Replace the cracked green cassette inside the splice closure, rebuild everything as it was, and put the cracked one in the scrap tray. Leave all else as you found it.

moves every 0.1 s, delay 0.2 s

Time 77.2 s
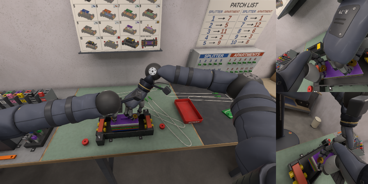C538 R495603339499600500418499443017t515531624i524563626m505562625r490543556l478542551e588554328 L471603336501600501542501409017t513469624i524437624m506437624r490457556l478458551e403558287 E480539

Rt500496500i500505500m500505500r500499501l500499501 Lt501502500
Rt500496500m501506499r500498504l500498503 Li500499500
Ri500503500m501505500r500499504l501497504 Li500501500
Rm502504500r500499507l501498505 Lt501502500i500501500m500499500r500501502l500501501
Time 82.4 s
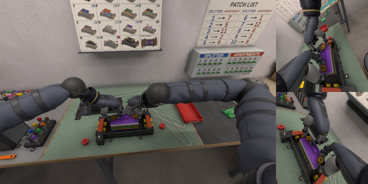C538 R496603338500600500447500585028t515525624i524569625m506569625r491540562l479539557e592557325 L470603336500600500407500463029t514475624i524432625m506431625r490461564l478461557e388559276 E480539

R499501500499550499500e446486519 L500500500500550500500m500504500l500500501
R499500500500535499500i500495500m500495500r500500501e461483512 L501500500500536500500t500496500i500504500m500504500
R500499500500515499500t500503500i500496500m500496500 L501500500501515500500t500496500i500504500m500504500
R501500499500487499500t500499500i500499500m500499500 L500500499501487500500t500499500i500501500m501500500
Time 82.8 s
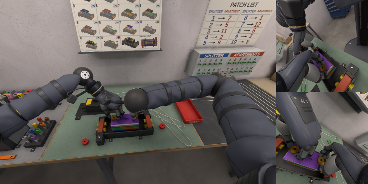C539 R495603338499600500515500599021t515528624i524564625m506565625r490540566l478539560e572555334 L470603336500600499405501532021t515471624i524435625m506435625r490460566l479461560e400563285 E480539

R501500499500462499500t501506499i499497499m500497498r500500499l500500499 L499500499500462501500t501490497i499504499m500503499r500500498l500500498
R501500499500452499500t501515496i498494498m500493497r500500497l500500497e549496483 L499500499500451501500t502482494i498507498m499506497r500500497l501500497
R501500499500451500500t501522493i498489497m500491496l501500497 L500500499500450500500t503479493i498510497m499510496
R501499500500453501500i498489496r500500497 L501500499500453499500t503481493r500500497l501499497
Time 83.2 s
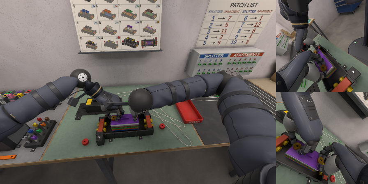C538 R495603338500600500485500599019t516529624i524563625m506562625r490540566l478539559e576553333 L470603337500600500400500503018t515469624i524436625m507436625r490460565l479461559e397564283 E480539

R501499500500456501500t501520493i499486495m500490496r500500497l501501498 L501500499500457499500t503480493i499512496m500510496r500500497
R500499500500458500500l501501498 L501500499500459500500l500500498
R500499500500459500500r500500497l500500498e518497489 L501500499500460500500r500500497l500500498e498492499
R500499499499459501500t501520493i497487496r500500497l500500498 L501500499500460500500
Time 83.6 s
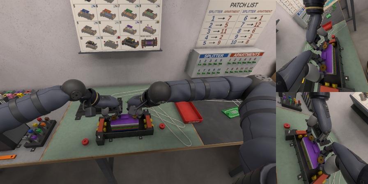C538 R496603338501600500421500562016t516531624i525563625m506561625r490540561l479540556e596553323 L470603336500600500426500433016t514468624i524437625m506438624r490460561l479460555e386557275 E480539

R501499499499459501500 L501499499500459500500t504479493r500499497l500499498
R501499500500459501500r500501497l500501498 L501500500500459500500
R500500500500459501500e487513508 L502500500500458500500
R501500500499455500500 L502500500500454501500r499499498l500499499
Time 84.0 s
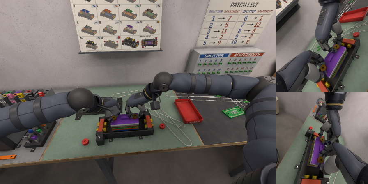C538 R496603339500600500401500513016t515532624i524563626m506562625r490540559l479540554e598553321 L470603336501600500470500405016t514468624i524437625m506438624r490459558l479460553e389556276 E480539

R501500500499451500500t501517495i499488497m499492497r500501499l500500499 L502500501499451501500t504482494i498509497m500508497
R501500500500464500500t500507498i499495499m500496499 L501499501500464500500t502492498i499504499m500503499r500500499
R501500500500483500500t500499500i500501500m500501500r500500501l500500501 L501499501500484501500t501500500i500499500m500499500r501501501l500501501
R501500500500495500500t500498500i499502500m501502500r500499501l500500501 L501500500499495501500t501501500i500497500m500498500
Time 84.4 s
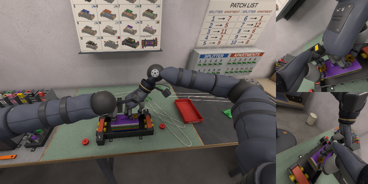C538 R496603339500600500414500449016t515531624i524563626m506561625r490541557l478541552e590558326 L471603336501600500536500407016t514469624i524437625m506438624r490458557l478459552e401557286 E480539

Rt500497500i500503500m500503500 L501500500t501502500i500496500m500497500r500500501
R501500500t500497500i500504500m500504500 Lt501503500i500496500m500496500
Rt500497500 Li500498500
Rm500503500
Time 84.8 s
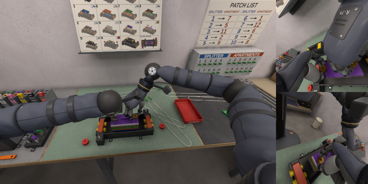C538 R496603339500600500419500442023t515528624i524567626m506566625r490540558l478541553e587559328 L471603336500600500543500410023t514472624i524433625m506435625r491459558l478460553e404557288 E480539

R499499500500502500500m500501500 L499500500500501500500t500502500i500499500m500499500r500500502l500500502
R499499500500518500500 L499500500500518500500m500499500r500502503l500500503e484495491
R500500499500538500500 L499500499500539500500r500501506l500501503
R501500498500546500500e527490484 L499499498500546500500t501501500l500500502
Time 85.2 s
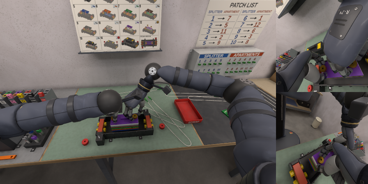C539 R495603339500600500413500451027t515526624i524569626m506567625r490540558l478541553e589559327 L470603336500600500533500406027t514474624i524432625m506432625r491459560l478460554e401556286 E480539

R500499498500544500500 L499499499500544499500l500500502
R499500500500541500500 L499500500500542499500m500499500r500500502l501500502
R500501500500540500500m500501500r500500502l500500501 L499501501500541499500r500500502e483494485
R500500500500541500500t500499500i500500499r500499503l500500503 L500500501501540499500l500500502
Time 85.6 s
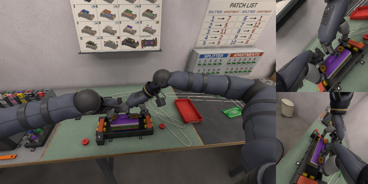C538 R496603339500600500400500508027t515526624i524569626m506568625r490540558l478541553e597556323 L470603336500600499475499403028t515475624i524432625m506432625r490460564l478460557e391556280 E480539

R500499500500541500500r500501505l501498505 L500499500501540499500l500500502
R499499500500541501500r500500504 L499499500500541500500
R498500500500541501500r500501503l501499503 L499500501500541500500l501501501
R499500500500543500500r500500502 L500501501500543500500
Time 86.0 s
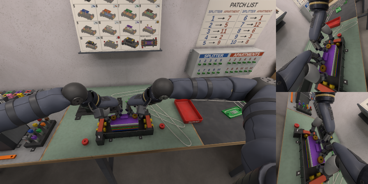C538 R496603338500600500423500563028t515525624i524568625m506569625r490540562l478540557e597554322 L470603336500600500424500435029t515475624i524432625m506431625r490460566l478460559e386555275 E480539

R499500500500545499500i500499500m500498500r500500503l500500502 L500501501500545500500t500498500m500501500
R499501500499548499500t500504500i500496500m500495500 L500500500500548499500t500495500i500504500m500504500
R499501500499551500500m500495500e446491519 L500500500500551499500
R500500500500538499500i500496500m500495500 L501500500500538500500t500496500m500504501
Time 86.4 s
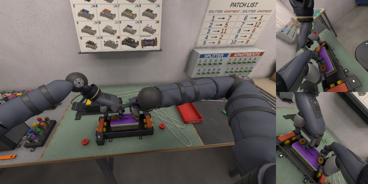C538 R495603338499600500487500599026t515526624i524567625m506567625r490540566l479539560e578556332 L470603337500600500400500504026t515473624i524432625m506433625r491460566l479461560e395563282 E480539

R501499500500517498500t500503500i500496500m500500499e480487505 L501499500501517501500t500496500i500504500m500504500e514497509
R501500499500490499500t500499500i500501500m500499499 L500500499501490501500t499500500i499499500m500502500
R500500499500465500500t501505499i500499500m500497499r500500499l500500499 L499500499500464501500t500493498i499502499m500502499r500500499l500500499
R501500499500452500500t501509498i499497499m500495499r500500497l501500497 L499500499500452500500t502486495i499505498m500505497r500500497l500500497
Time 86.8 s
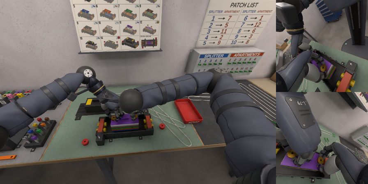C539 R495603338500600500519500598020t515528624i524564625m506564625r490540566l478539560e568552335 L470603336500600500407500536020t515471625i524436625m506437625r491460566l479461560e403563286 E480539

R501500500500450500500t501512497i499494498m500494498e551498479 L500500499500451500500t503482494i499508498m499508496
R500500500500453500500t501513496i499493497m500493497r500500497 L501500499500453500500t503484495i499508498r500500497l501500497
R500500500500457500500t500514496i499492498m500493497r500500497l501500497 L501500499501456499500t502484495m499508497r500500497l501499497
R501499500500459501500t500514495m500493497 L501499499501459499500e490491492
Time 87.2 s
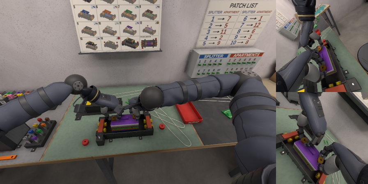C538 R496604338501600500445500583017t516531624i524564625m506562625r490540563l479539557e590552327 L470605336499600500408499460017t515468624i524436625m506436624r491460563l479461557e388561276 E480539

R501499500500460501500r500500497e519500487 L501499500500460499500r499500497l500500498
R500499500500460500500r500500497l500500498 L500499500499460500500r499500497l500500498e505496505
R500500500500461500500t500513496m500492497l500500498 L501500500500460500500
R500500500499461500500r499501497l500501498 L501500501500460500500
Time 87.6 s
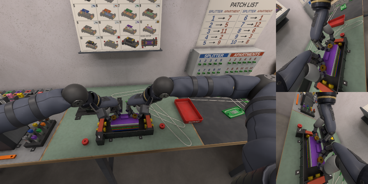C538 R496603338500600500410500544016t516532623i524564625m506562625r491540560l480539555e598552322 L470603336500600500441500419017t514469624i524437625m506436625r490460560l479461554e386556274 E480539

R500500500500461500500 L500499501500461500500t503484495r500499498l500499498
R501500500500457500500e484516511 L500500501500458500500e527496520
R501500500500452500500t500511497i499494498m499494498r500501499l500501499 L500500501499452501500
R501500500500459500500t500505499i499497499m500497499 L500499501499459501500t502492498i499503499m500504499
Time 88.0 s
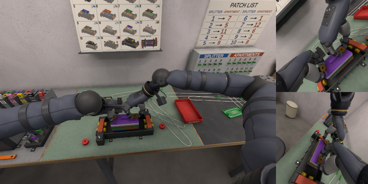C538 R496603339500600500401500486016t516532623i524564625m506562625r490540557l479540552e596553323 L470603336501600500497500400017t514469624i524437625m506436625r490460558l479460552e392556280 E480539

R501500499500478500500t500499500i500499500m500499500r500500501l500499500 L500499501500477501500t499500500i499500500m500499500r500501501l500501501
R501500499500504500500t500498500i500501500m501501500r500499501l500499501 L500500500500504500500t500501500i500498500m500498500
R501500499500531499500t500497500i500502500m500502500 L500500500499531500500t500502500i501497500m500497500e475496485
R501500499500545499500t500497500i500504500m500503500e529489484 L499499499500544501500t501502500i501496500m500496500
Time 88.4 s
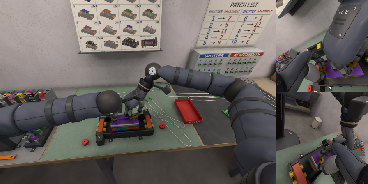C539 R495603339500600500417499444018t516530624i524565626m506563625r490541557l478540552e587558328 L471603336501600500541500409020t513471624i523437625m506436625r490460557l478460552e404556287 E480539

R501500499501546500500m500502499 L498499499500545500500i500498500m500498500
R500500500501543501500i500502500m500501499 L499500500500543500500t500502500i500499500m500499500r500500502l501500502
R499500499500541501500 L499501501500541500500i500499500m500499500r500500503l501500503e480498483
R500499499500540500500 L500500501500541499500t501502500i500498501r500500503l501501503
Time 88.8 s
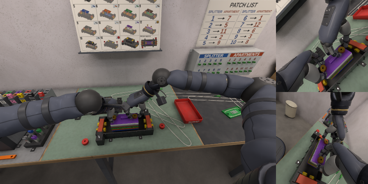C538 R496603339501600500400501503025t515527624i524569626m506567625r490540558l478540553e596554323 L470603336500600500480500402025t514473624i524433625m506433625r490461558l478460552e392555280 E480539

R500499499500540500500t500499500m500502500r500500502l501500502 L499499500500541499500r500499505l501502503
R499499500500541501500m500502501l501498503 L499500500500540499500l500501503
R499500500500541500500 L499500501500540499500r500499503l500500502
R499500500500542500500t500498501r500500502l500499502 L500501501500542500500r500500502
